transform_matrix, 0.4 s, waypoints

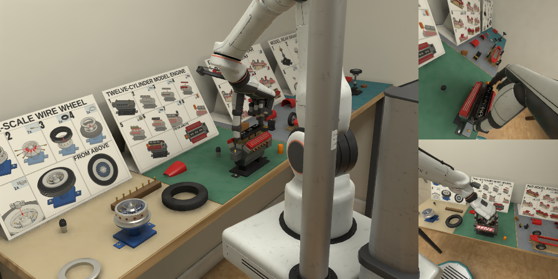R 502 -194 140, -1 0 -100, 23 -97 0, 80, tips 21 -2 177, 21 134 178, 9 64 89, -14 60 80, -31 60 72. Base. Camera -469 675 641, 75 -54 -38, -60 -80 -5
matrix: 0.972 0.233 -0.007 0.502 0.233 -0.972 0.000 -0.194 -0.007 -0.002 -1.000 0.140; gripper: 0.080; thumb: 0.021 -0.002 0.177; index: 0.021 0.134 0.178; middle: 0.009 0.064 0.089; ring: -0.014 0.060 0.080; little: -0.031 0.060 0.072
base: 0.000 0.000 0.000

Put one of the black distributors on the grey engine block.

matrix: 0.972 0.233 -0.007 0.502 0.233 -0.973 0.001 -0.194 -0.007 -0.002 -1.000 0.157; gripper: 0.081; thumb: 0.021 -0.003 0.177; index: 0.021 0.136 0.178; middle: 0.009 0.064 0.092; little: -0.031 0.059 0.073
